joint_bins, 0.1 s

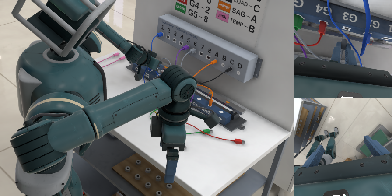R joints 7 122 20 109 -49 102 -153, 311 -366 412, 0 0 -100, 0 -100 0, 110. L joints 65 99 -99 114 9 -49 106, 395 596 100, 61 55 -57, -67 74 -1, 13. Torso joints 486. Base. Camera 171 -1109 1090, 9 82 -56, 100 -5 8

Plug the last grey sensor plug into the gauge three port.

128 128 128 128 128 128 128 255 127 127 127 127 125 128 131 0 128 128 128 128
